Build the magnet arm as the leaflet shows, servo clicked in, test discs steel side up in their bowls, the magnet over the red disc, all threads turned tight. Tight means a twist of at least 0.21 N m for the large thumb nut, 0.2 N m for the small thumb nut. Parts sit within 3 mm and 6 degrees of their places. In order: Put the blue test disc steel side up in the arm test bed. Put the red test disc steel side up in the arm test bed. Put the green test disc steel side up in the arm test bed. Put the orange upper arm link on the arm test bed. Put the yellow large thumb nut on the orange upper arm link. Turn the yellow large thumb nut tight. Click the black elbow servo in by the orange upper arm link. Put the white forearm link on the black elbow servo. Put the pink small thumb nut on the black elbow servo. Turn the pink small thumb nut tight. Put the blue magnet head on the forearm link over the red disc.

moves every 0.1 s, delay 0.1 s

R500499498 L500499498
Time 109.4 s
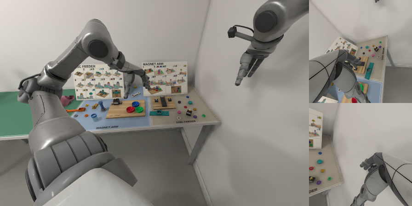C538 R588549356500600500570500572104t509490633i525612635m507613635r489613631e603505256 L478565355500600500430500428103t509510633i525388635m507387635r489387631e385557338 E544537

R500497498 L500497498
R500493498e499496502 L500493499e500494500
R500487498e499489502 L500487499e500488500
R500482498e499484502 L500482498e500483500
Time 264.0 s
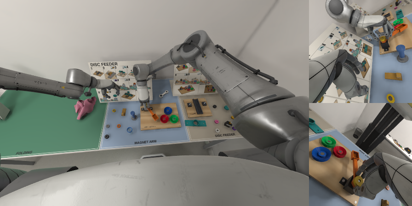C557 R483657348498600501523501403031t515527634i526574636m507574636r489544571e536557341 L427644358501600500418501442041t514478634i525421636m507420635r489457571e363534295 E495557

hold
R501500499
R502500500500500500500
R501499499
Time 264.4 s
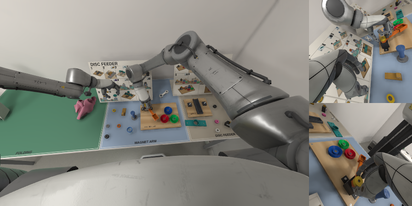C557 R483656348500600500546500411031t515527634i526574636m507574636r489544571e530557340 L427644358501600500418501442041t514478634i525421636m507420635r489457571e363534295 E495557

hold
hold
Ri500499500m500499500
Rt501504500i500495500m500495500
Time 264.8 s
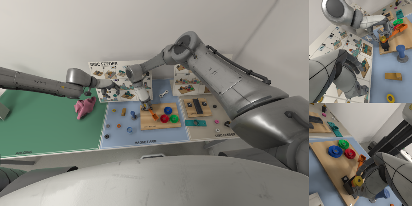C557 R483656348500600500547500411031t515527634i526574636m507574636r489544571e530557339 L427644358501600500418501442041t514478634i525421636m507420635r489457571e363534295 E495557

Rt501505500i500494500m500494500
Rt501505500i499494500m500494500
Rt500500499i499498499m500498499
Rt500507498i499496498m500496498r500500499
Rt501514496i499493498m500493497r500500497
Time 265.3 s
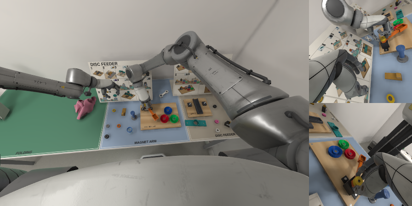C557 R483656348500600500547500411025t515529634i526570636m507570636r489544571e530557340 L427644358501600500418501442041t514478634i525421636m507420635r489457571e363534295 E495557

Rt501518495i499491497m500492496
R501499499t501516496m500492497r500500497
R501499499501514500500t501516496i498491498m500491497r500500497
R501499499501536500500t501516496r500500497
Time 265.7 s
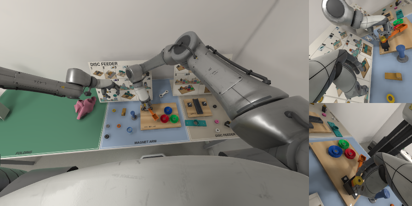C557 R483657348500600500544500410022t515532634i526569635m507570635r489544567e530557339 L427644358501600500418501442041t514478634i525421636m507420635r489457571e363534295 E495557

R502499499500549501500t501516496i498491498m499491497r500500497
R502499499499553502500t501516495r500501497
R501499499499554501500t501516495r500501497
R501499499500554501500t501516495r500501497
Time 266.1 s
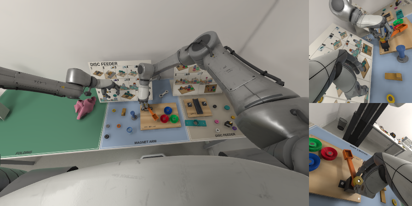C558 R483657348500600500473500404022t515532634i526569636m506569635r489544563e546559342 L427644358501600500418500442041t514478634i525421636m507420635r489457571e363534295 E495557

R501499499500554501500t501516495r500501498
R501499499500554502500t501516495m500492497
R501499499500554502500t501516495r499502499
R500499499500554502500t501516495
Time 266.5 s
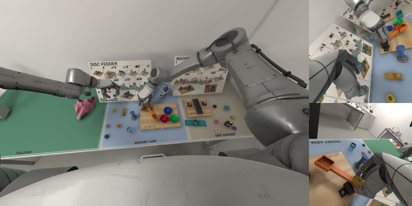C557 R483657348501600500411501454022t515531634i526569636m506569635r489545561e567556342 L427644358501600500418501442041t514478634i525421636m507420635r489457571e363534295 E495557

R500499499500554501500t501516495
R499498499500554501500t501517495m500493497
R499498499501554501500t501517495
R499498500501554501500t501518495e479499502
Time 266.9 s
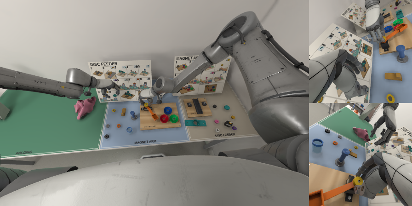C557 R482657348499600499406500534022t515530634i526568635m507568635r488547560e569545342 L427644358501600500418500442041t514478634i525421636m507420635r489457571e363534295 E495557

R500498500501554500500t501518496i499493498e489520502
R502499499501553499500t501518495i499495498m500495498
R502499499501553498500t501519495e469523501
R500499499501554498500t501518495i499493498e463521500
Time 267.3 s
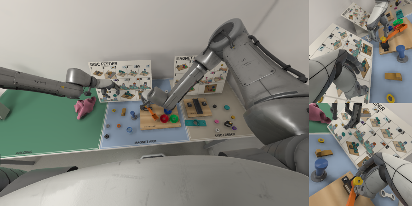C557 R483657348498600499460500592022t515530634i526568635m507568635r488547560e562550343 L427644358501600500418500442041t514478634i525421636m507420635r489457571e363534296 E495557

R500499499501554499500t500518495e462523498
R501499499501554499500t500518495
R501499500501554499500t500518495e469525495
R500499500500553499500t500518495
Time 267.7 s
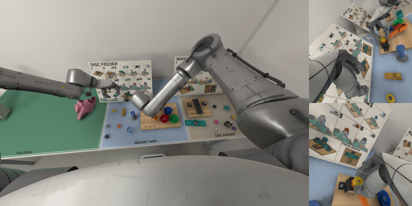C557 R483657348498600500540501591022t515530634i526568635m507568635r488547560e549560343 L427644358501600500418501442041t514478634i525421636m507420635r489457571e363535296 E495557

R500498499500539498500t500518495
R501498499500518498500t501518495
R501499499t500518495
R501499499501500500500t500518495
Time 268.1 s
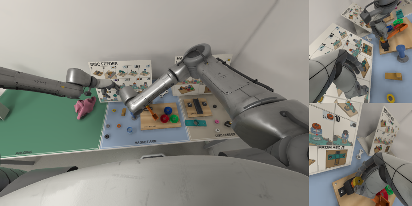C557 R483657348500600500577501564022t515530634i526568635m507569635r488547560e542568340 L427644358501600500418501442041t514478634i525421636m507420635r489457571e364534295 E495557

Rt500518495
Rt500517495
Rt500508498i499497499m500497499
Rt500499500i500499500m500499500
Ri500501500m500501500
Rt500499500
Ri500501500m500501500
Rt500499500i500502500m500502500
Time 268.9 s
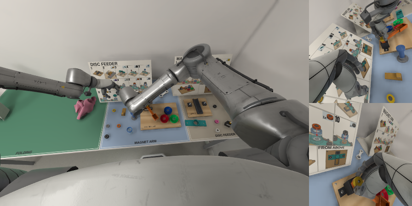C557 R483657348500600500577500564026t515528634i526570636m507570635r488547560e542568340 L427644358501600500418501442041t514478634i525421636m507420635r489457571e363534295 E495557

Rt500497500i500504500m500504500
Ri500503500
Rt500499500i500503500r500499502
Rt500501500r501498506
R501499499500486500500i499501500r501497507e503492502
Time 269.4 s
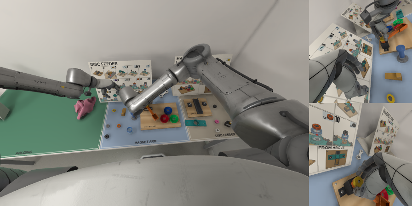C557 R483657348500600500577500564032t514526634i526574636m507574635r489546561e542568340 L427644358501600500418501442041t514478634i525421636m507420635r489457571e363534295 E495557

R501499500500465500500r500498507
R501499499500452500500r500499505e520477506
R502499498500448501500e526473506
R502498498500448501500r500500502
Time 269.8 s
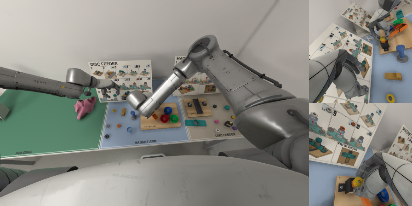C557 R483657348500600500532500595031t515527634i525574636m507574635r489544570e546561342 L427644358501600500418501442041t514478634i525421636m507420635r489457571e363534295 E495557

R501498499500447501500e532479502
R501499499500447501500
R501499499500447501500e534482499
R502500499500448501500
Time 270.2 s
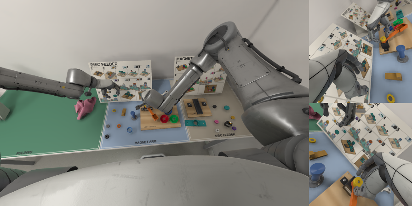C557 R483657348500600501455500589031t515527634i525574636m507574635r489544571e559552343 L427644358501600500418500442041t514478634i525421636m507420635r489457571e363535296 E495557

R502499499499448501500e529491497
R502498499499447501500
R502499499499447501500
R502499500499448500500
